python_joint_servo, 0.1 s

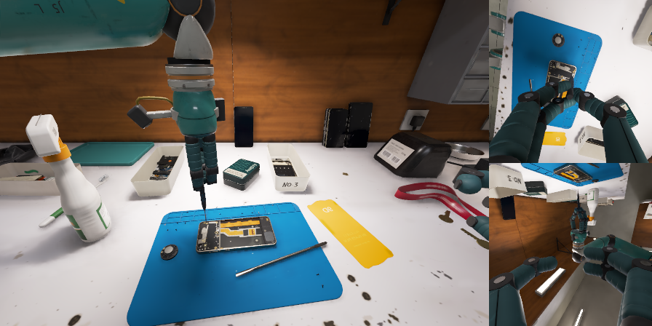R joints -15 49 3 120 -40 44 -5, 338 -222 932, 50 87 0, -87 50 -1, 33, tips 0 -26 130, 12 25 131, -12 24 131. L joints 77 37 -61 95 -106 96 89, 462 68 872, 0 1 -100, 95 32 1, 0, tips 0 9 145, 12 -7 147, -12 2 144. Torso joints 470. Base. Head -1 29. Camera 199 -1 1047, 88 -1 -48, -1 -100 0
right.servo_j([-0.254, 0.862, 0.047, 2.088, -0.702, 0.766, -0.095])
right.gripper.move(0.033)
right.move_thumb(0.000, -0.026, 0.130)
right.move_index(0.012, 0.025, 0.131)
right.move_middle(-0.012, 0.024, 0.131)
left.servo_j([1.345, 0.645, -1.061, 1.665, -1.857, 1.670, 1.550])
left.gripper.move(0.000)
left.move_thumb(0.000, 0.009, 0.145)
left.move_index(0.012, -0.007, 0.147)
left.move_middle(-0.012, 0.002, 0.144)
torso.move(0.470)
base.move(0.000, 0.000, 0.000)
head.move(-0.010, 0.498)

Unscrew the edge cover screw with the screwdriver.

right.gripper.move(0.034)
right.move_middle(-0.012, 0.025, 0.131)
left.servo_j([1.368, 0.674, -1.100, 1.688, -1.831, 1.633, 1.087])
left.move_thumb(0.000, -0.002, 0.140)
left.move_index(0.012, 0.011, 0.137)
left.move_middle(-0.012, 0.006, 0.142)
head.move(-0.010, 0.495)
